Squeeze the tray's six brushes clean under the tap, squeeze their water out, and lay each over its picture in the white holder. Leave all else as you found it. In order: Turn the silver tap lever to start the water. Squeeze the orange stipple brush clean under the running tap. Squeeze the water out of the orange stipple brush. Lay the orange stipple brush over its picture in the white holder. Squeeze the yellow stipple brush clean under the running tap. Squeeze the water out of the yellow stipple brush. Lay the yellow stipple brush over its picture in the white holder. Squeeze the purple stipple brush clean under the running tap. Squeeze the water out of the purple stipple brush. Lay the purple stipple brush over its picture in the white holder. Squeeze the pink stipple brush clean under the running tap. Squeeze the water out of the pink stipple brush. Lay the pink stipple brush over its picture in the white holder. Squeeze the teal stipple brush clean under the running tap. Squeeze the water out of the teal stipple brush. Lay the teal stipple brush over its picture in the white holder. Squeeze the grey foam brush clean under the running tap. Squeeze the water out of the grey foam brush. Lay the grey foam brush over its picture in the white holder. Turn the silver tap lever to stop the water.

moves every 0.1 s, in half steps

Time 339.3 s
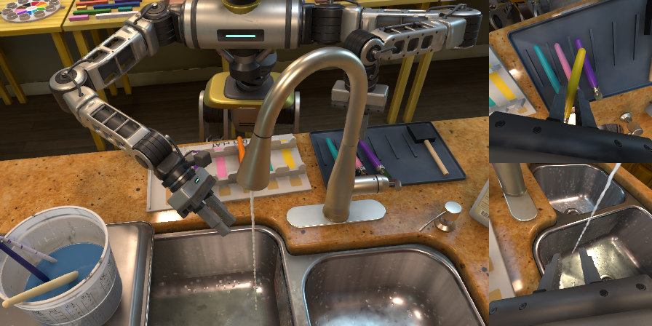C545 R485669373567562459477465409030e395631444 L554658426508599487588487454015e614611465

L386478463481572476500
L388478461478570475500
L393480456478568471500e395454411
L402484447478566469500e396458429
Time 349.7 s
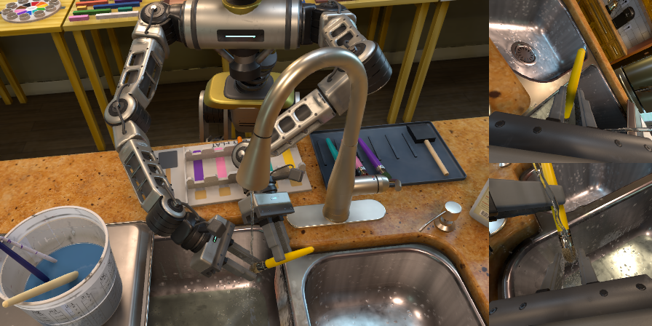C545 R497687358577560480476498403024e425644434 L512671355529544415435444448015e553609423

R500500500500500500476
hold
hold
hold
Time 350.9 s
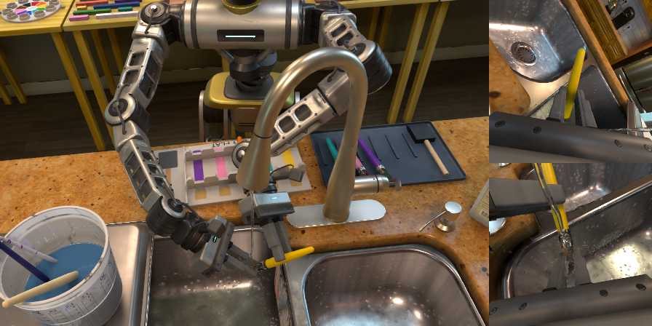C545 R497687358577560480476498403012e425644434 L512671355529544415435444448015e553609423

hold
hold
hold
R498502500500500500476
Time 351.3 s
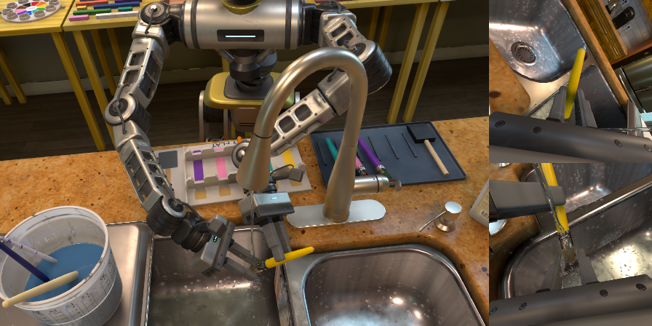C545 R498687358577560480476498403024e425644434 L512672355529544415435444448015e553609423

hold
R500500500
hold
R501496504 L501498504
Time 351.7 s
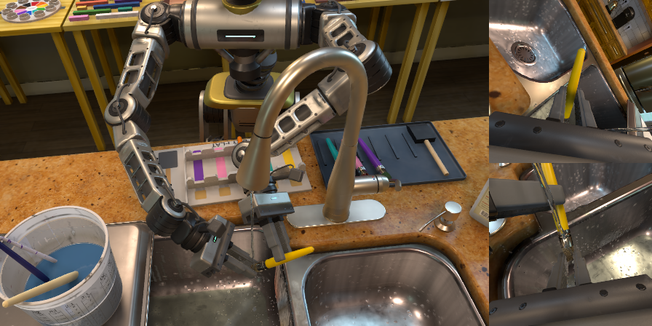C545 R497687358577560480476498403012e425644434 L512672355529544415435444448015e553609423

R497482523 L497484523
R493468541 L493470541
R493464549 L491466550e503468508
R494470543500500498512 L494470543500500500500
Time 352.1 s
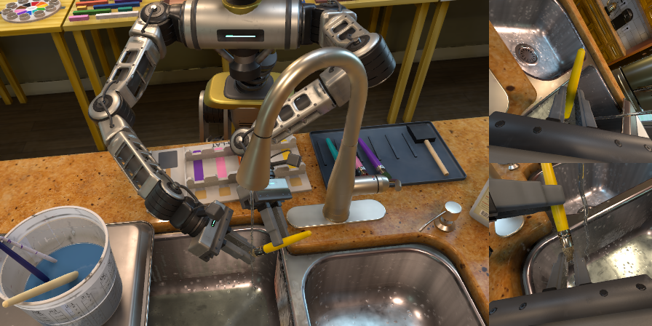C545 R496682366577561479476497403012e414643437 L511666362529544415436444448015e554604424

R498482527 L495484525
R499494510500498500500 L499494508
R500500500
hold
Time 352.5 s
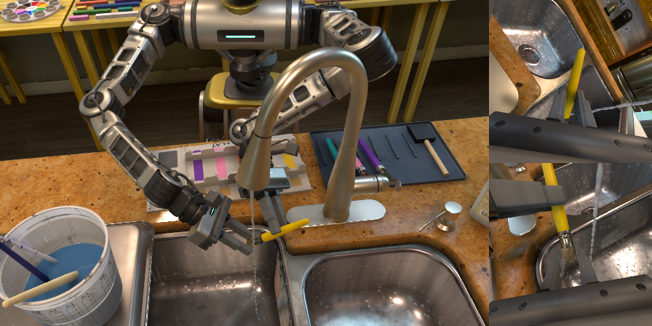C545 R496680369577560480476497403024e410642438 L510664366529544415436444448015e555602425

hold
hold
R500502500500500500476
hold
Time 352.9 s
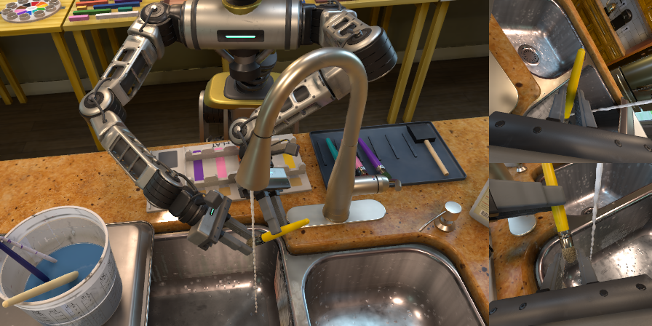C545 R496680369577560480476497403022e410642438 L510664366529544415436444448015e555602425

R500500500
hold
R500498500500500500512
hold
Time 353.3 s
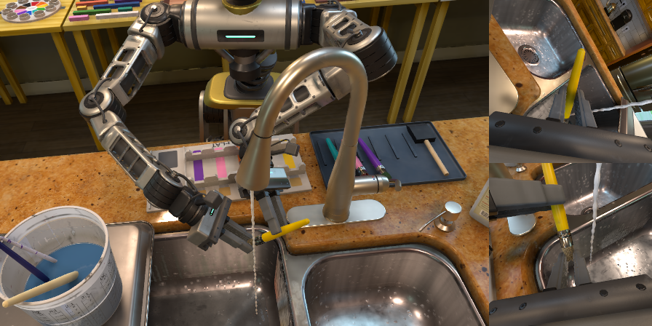C545 R496680369577560480476497403014e410642438 L510664366529544415436444448015e555602425

hold
hold
R500502500500500500476
hold
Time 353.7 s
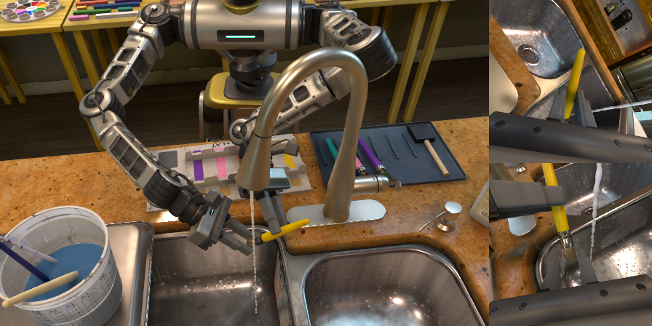C545 R496680369577560480476497403016e410642438 L510664366529544415436444448015e555602425

hold
hold
hold
hold
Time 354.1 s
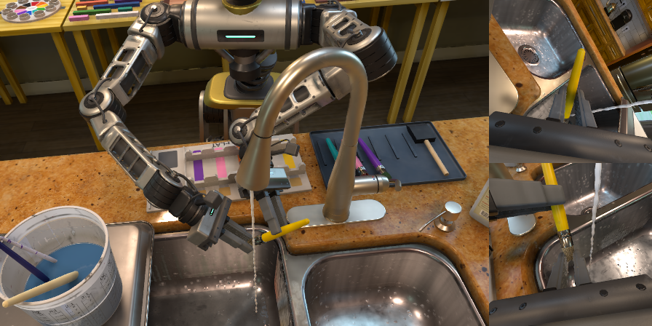C545 R496680369577560480476497403012e410642438 L510664366529544415435444448015e555602425

R500500500500500500512
hold
R500500500500500500477
hold
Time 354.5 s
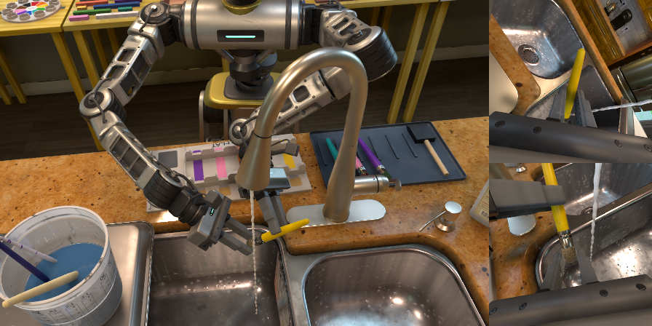C545 R496680369577560480476497403019e410642438 L510664366529544415435444449015e554602425

hold
hold
hold
hold
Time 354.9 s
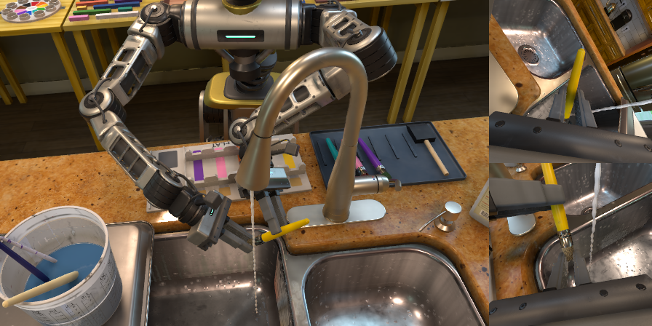C545 R496680369577560480476497403012e410642438 L510664366529544415436444448015e555602425

hold
hold
R500498500500500500518
hold
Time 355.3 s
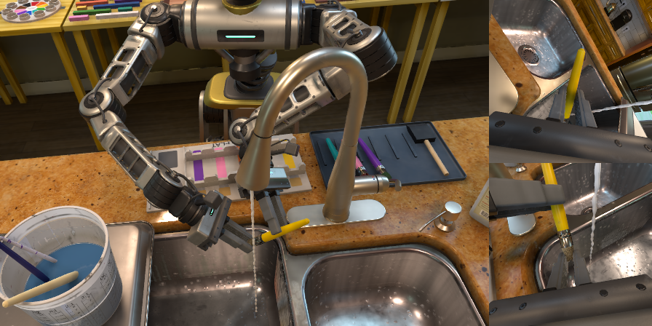C545 R496680369577560480476497403012e410642438 L510664366529544415436443449015e555602425

hold
R500502500
R496498501
R482488504
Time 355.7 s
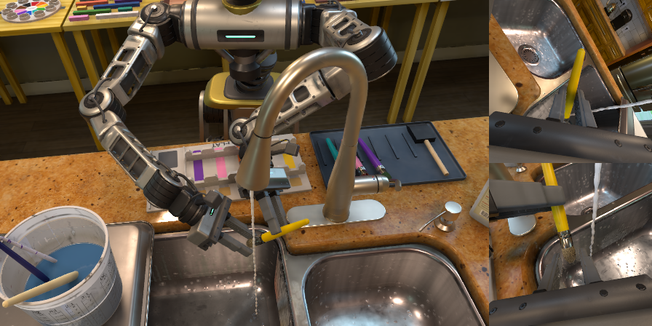C545 R496680369577560480476497403030e410642438 L510664366529544415436444448015e555602425

R466474505 L498496502503498504500
R454464506 L498488512508490517500
R453462508 L499478522514480532500
R461468507 L498470533521470548500
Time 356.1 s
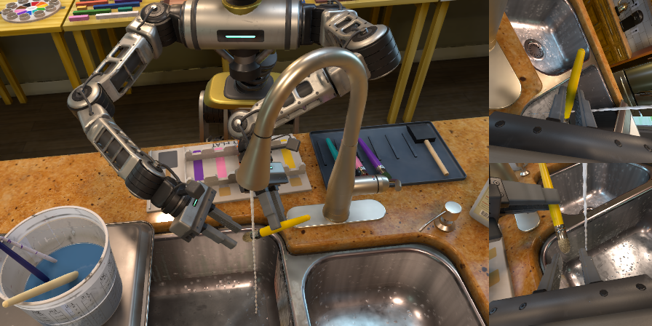C545 R487673370577560479476497403030e403639440 L510662368529552420447439441015e557601426

R472478504 L498468543526462555500
R486490502 L501474552528456557500e538494509
L506484560527452553500e538498509
L509492565525448549500e535504507
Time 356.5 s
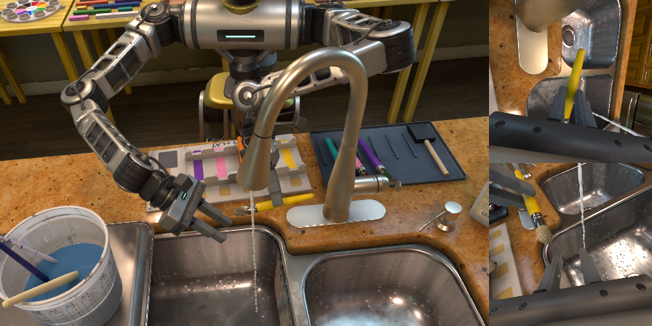C545 R483670371577560480476497403030e400637442 L510656379524577441495441420015e566600427

L511500569525444547500e537510507
L512504573524442543500
L514504575523440539500
L514504577523438535500
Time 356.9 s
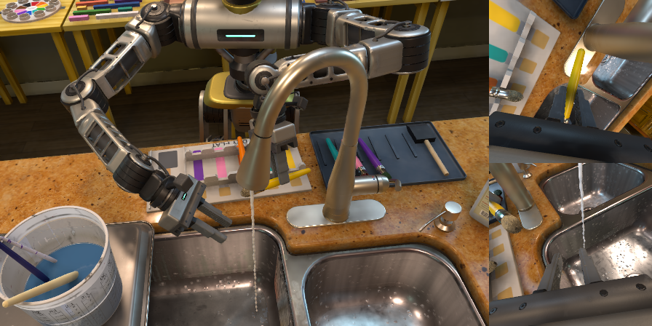C545 R483670371577560480476497403030e400637442 L512656394516592465547462421015e574603429

L516504576522434531500
L516504576522432527500e534506516
L514506577521430523500
L514508575521428519500
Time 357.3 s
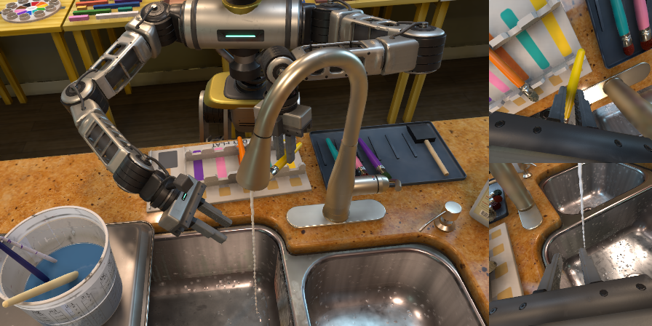C545 R483670371577560480476497403030e400637442 L516657411508599486586487451015e582605433

L514514573520428515500
L512522571518428512500
L511524563513434508500
L508520547511450505500e520504513
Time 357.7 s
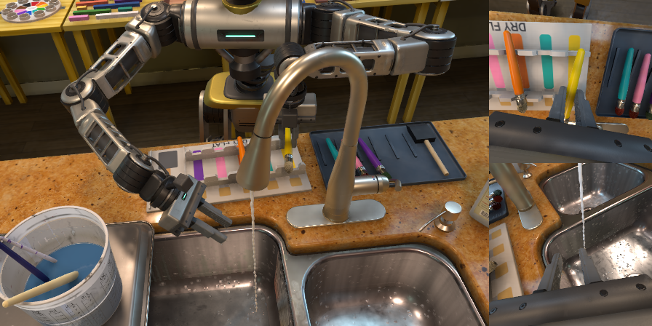C545 R483670371577560480476497403030e400637442 L518661426501600501600499500015e589608436

L504516532508466503500
L502508514
L501502504500494500500
hold
